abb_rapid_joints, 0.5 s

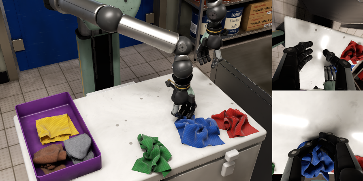R joints 94 -15 -119 41 -67 26 47, 629 90 867, 1 9 -100, -25 96 8, 4, tips 0 -10 142, 23 13 145, 0 12 145, -23 13 145. L joints 130 45 -133 111 -69 21 -21, 501 292 992, 0 1 -100, 99 17 0, 28, tips 0 24 145, 23 -22 146, 0 -22 146, -23 -22 147. Torso joints 716. Base. Camera 1491 -527 1780, -72 34 -60, 43 90 0
T_ROB_R: MoveAbsJ [93.8,-15.2,-118.9,40.9,-66.9,26.3,46.7], vmax, fine, tool0;
T_ROB_R: g_MoveTo 3.6;
T_ROB_R: Set_thumb [0.0,-9.6,141.6];
T_ROB_R: Set_index [23.0,12.7,144.7];
T_ROB_R: Set_middle [0.0,11.7,144.9];
T_ROB_R: Set_ring [-23.0,12.8,144.7];
T_ROB_L: MoveAbsJ [130.4,45.0,-133.1,111.2,-69.2,20.7,-20.9], vmax, fine, tool0;
T_ROB_L: g_MoveTo 28.2;
T_ROB_L: Set_thumb [0.0,23.9,144.9];
T_ROB_L: Set_index [23.0,-22.0,146.5];
T_ROB_L: Set_middle [0.0,-22.0,146.5];
T_ROB_L: Set_ring [-23.0,-21.8,146.7];
Set_torso [715.8];
Set_base [0.0,0.0,0.0];

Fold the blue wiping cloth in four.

T_ROB_R: MoveAbsJ [93.4,-15.0,-119.1,40.7,-66.6,26.3,46.4], vmax, fine, tool0;
T_ROB_R: g_MoveTo 0.0;
T_ROB_R: Set_thumb [0.0,-6.5,140.6];
T_ROB_R: Set_index [23.0,9.8,144.5];
T_ROB_R: Set_middle [0.0,8.8,144.8];
T_ROB_R: Set_ring [-23.0,9.8,144.5];
T_ROB_L: g_MoveTo 27.7;
T_ROB_L: Set_thumb [0.0,24.0,144.9];
T_ROB_L: Set_index [23.0,-22.6,146.6];
T_ROB_L: Set_middle [0.0,-21.5,146.5];
T_ROB_L: Set_ring [-23.0,-21.1,146.8];
Set_base [0.1,0.0,0.0];
